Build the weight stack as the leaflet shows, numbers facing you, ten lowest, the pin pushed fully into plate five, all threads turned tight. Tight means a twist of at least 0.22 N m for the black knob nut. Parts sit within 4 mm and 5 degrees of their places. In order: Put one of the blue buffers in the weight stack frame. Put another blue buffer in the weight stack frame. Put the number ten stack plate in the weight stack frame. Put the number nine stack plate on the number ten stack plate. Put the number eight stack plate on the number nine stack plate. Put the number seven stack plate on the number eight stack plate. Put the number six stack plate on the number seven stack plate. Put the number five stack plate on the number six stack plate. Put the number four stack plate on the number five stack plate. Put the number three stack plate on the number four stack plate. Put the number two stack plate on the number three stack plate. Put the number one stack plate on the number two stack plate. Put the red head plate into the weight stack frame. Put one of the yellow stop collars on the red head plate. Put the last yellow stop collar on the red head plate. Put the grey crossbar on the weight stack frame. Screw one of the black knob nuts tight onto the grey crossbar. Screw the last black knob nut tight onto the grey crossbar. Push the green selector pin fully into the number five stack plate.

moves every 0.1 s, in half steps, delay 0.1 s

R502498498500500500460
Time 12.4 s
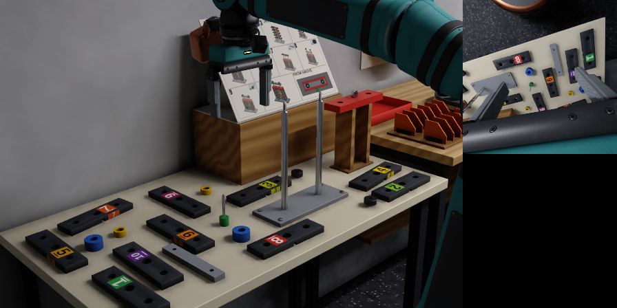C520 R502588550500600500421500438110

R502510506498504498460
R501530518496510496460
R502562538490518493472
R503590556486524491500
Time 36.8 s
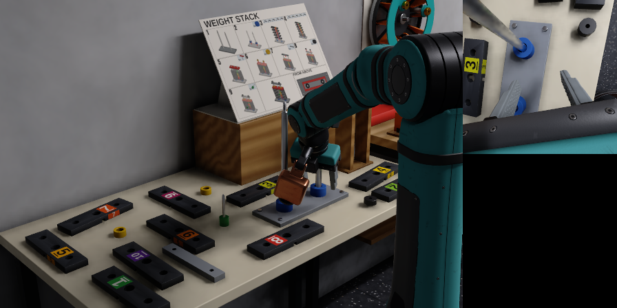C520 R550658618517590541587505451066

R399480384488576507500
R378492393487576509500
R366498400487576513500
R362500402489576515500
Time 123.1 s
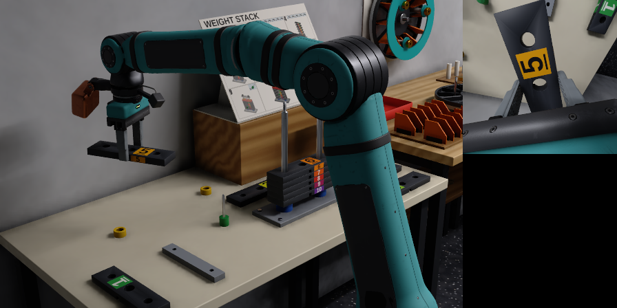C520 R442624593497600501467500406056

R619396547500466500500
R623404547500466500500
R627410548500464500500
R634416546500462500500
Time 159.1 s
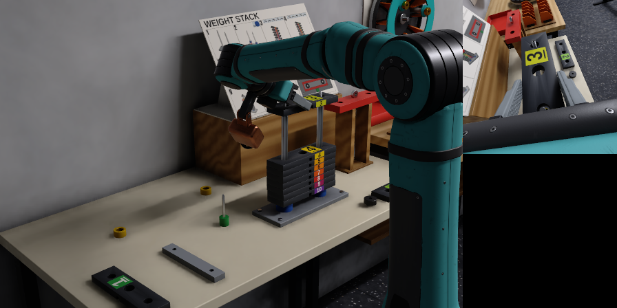C520 R538608627563554556567500425056

hold
R498498496
R498506496
R496516494
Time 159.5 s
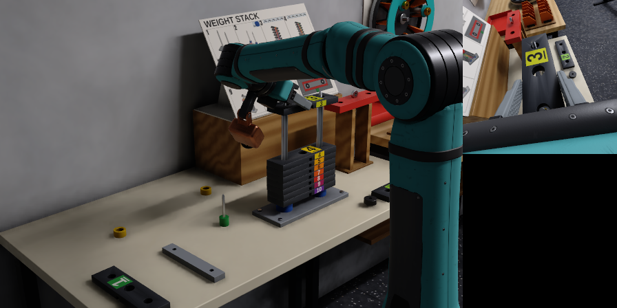C520 R538608627563554556567500425056

R496524494
R496530494
R494538494
R494556494
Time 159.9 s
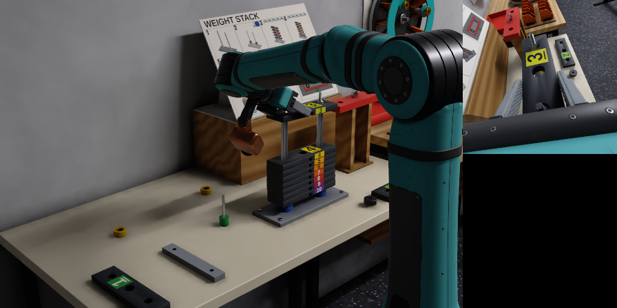C520 R537613627563553557567500426056

R494580492
R494596492
R496598492
R496580492
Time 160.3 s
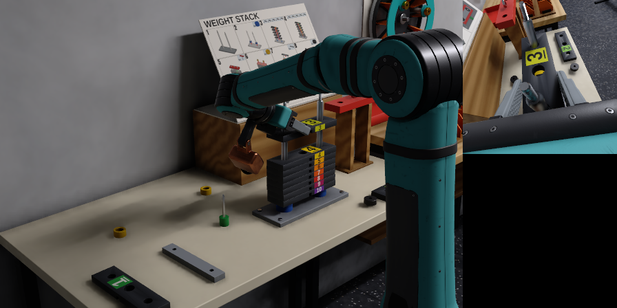C520 R537626627563553557567500426056

R496556494
R496528494
hold
hold
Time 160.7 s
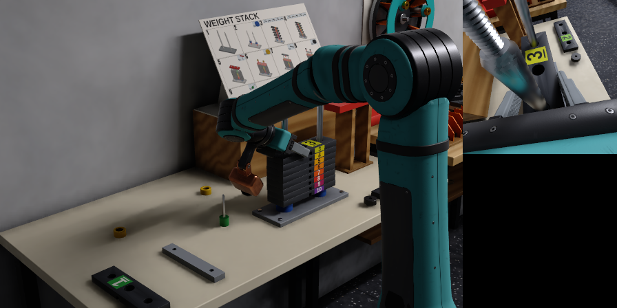C520 R537638627563553557567500425056

hold
R500498498
hold
hold
hold
R500498498
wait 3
R500498498500500500512
hold
hold
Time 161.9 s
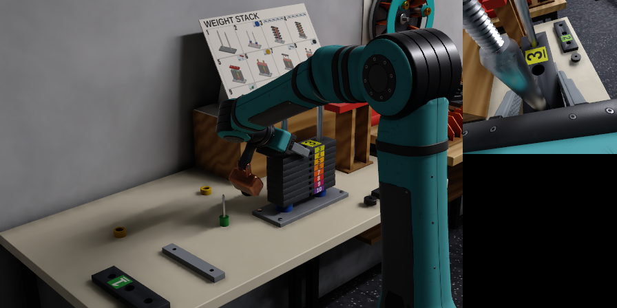C520 R537638627563553557567500425062

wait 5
R502498498
hold
hold
hold
R493476490500502502500
R485452481500508502497
R487418475496524508500
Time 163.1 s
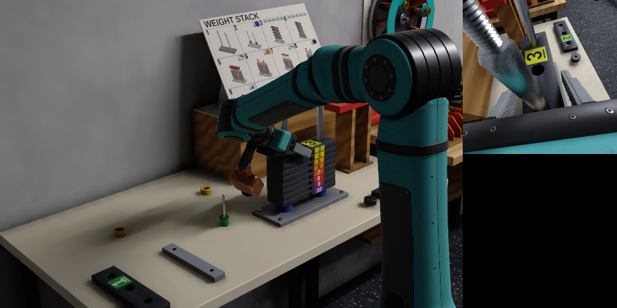C520 R537638626564553556566500425068

R497396476493544512500
R511380479489562517500
R519376481489574521500
R531388482490578525500
